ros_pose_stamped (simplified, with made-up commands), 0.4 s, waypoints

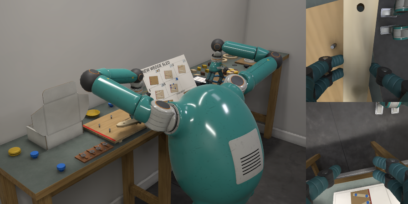R 318 -398 168, 0 0 -100, 0 100 0, 49, tips 0 -34 146, 12 32 147, -12 32 147. L 410 86 78, 0 0 -100, -99 11 0, 36, tips 0 27 145, 12 -26 146, -12 -27 146. Base. Camera -877 1034 865, 71 -58 -40, -63 -77 0
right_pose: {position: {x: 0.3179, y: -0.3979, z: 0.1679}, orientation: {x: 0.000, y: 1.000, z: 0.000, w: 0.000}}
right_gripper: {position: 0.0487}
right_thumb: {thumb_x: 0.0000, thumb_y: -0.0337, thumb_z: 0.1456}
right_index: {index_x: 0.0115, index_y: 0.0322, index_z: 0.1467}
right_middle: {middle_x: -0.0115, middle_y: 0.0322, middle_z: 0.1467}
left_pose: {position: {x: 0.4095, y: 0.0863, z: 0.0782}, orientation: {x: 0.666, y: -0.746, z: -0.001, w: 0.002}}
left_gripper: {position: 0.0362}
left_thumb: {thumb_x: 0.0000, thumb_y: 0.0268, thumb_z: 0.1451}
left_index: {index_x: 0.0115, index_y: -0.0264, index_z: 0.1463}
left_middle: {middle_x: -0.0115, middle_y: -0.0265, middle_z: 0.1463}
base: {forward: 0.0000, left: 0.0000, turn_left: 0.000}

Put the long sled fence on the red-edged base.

right_pose: {position: {x: 0.3179, y: -0.3980, z: 0.1678}, orientation: {x: 0.000, y: 1.000, z: 0.000, w: 0.000}}
right_gripper: {position: 0.0492}
right_thumb: {thumb_x: 0.0000, thumb_y: -0.0333, thumb_z: 0.1457}
right_index: {index_x: 0.0115, index_y: 0.0325, index_z: 0.1467}
right_middle: {middle_x: -0.0115, middle_y: 0.0325, middle_z: 0.1467}
left_pose: {position: {x: 0.4316, y: 0.1110, z: 0.0741}, orientation: {x: 0.669, y: -0.743, z: 0.000, w: 0.001}}
left_gripper: {position: 0.0218}
left_thumb: {thumb_x: 0.0000, thumb_y: 0.0052, thumb_z: 0.1378}
left_index: {index_x: 0.0115, index_y: -0.0095, index_z: 0.1414}
left_middle: {middle_x: -0.0115, middle_y: -0.0095, middle_z: 0.1413}
base: {forward: 0.0000, left: 0.0001, turn_left: 0.000}
